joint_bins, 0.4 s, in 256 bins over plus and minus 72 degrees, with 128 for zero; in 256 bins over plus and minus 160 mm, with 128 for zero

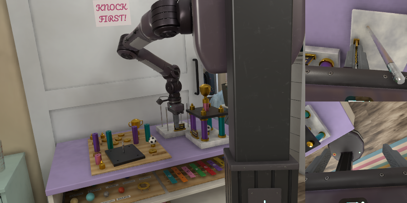R joints 120 46 -113 122 -79 17 163, 407 -177 336, 0 0 -100, 0 -100 0, 110. L joints 74 41 -108 82 -60 -8 65, 486 240 62, 0 0 -100, 91 41 1, 3. Torso joints 818. Base. Camera -740 181 459, 97 14 -21, 12 -99 -9

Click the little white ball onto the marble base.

128 128 128 128 128 128 128 255 128 128 128 128 127 128 128 111 128 128 128 128
